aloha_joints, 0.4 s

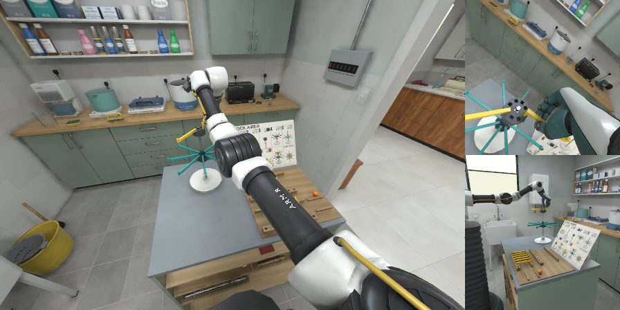R joints 84 0 34 -2 -83 7, 727 -231 380, -3 5 -100, 99 -11 -3, 4, tips 15 37 125, 24 56 125, 7 55 125, -10 43 56, -22 42 51. Torso joints 455. Base. Camera 72 -40 692, 72 -34 -60, -43 -90 0
[1.464, -0.004, 0.597, -0.032, -1.443, 0.127, 0.04, 0.015, 0.037, 0.125, 0.024, 0.056, 0.125, 0.007, 0.055, 0.125, -0.010, 0.043, 0.056, -0.022, 0.042, 0.051, 0.455, 0.000, 0.000, 0.000]

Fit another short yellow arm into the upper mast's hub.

[1.431, -0.004, 0.633, -0.033, -1.447, 0.127, 0.00, 0.015, 0.046, 0.122, 0.023, 0.053, 0.124, 0.006, 0.049, 0.122, -0.010, 0.043, 0.056, -0.021, 0.041, 0.051, 0.455, 0.000, 0.000, 0.000]
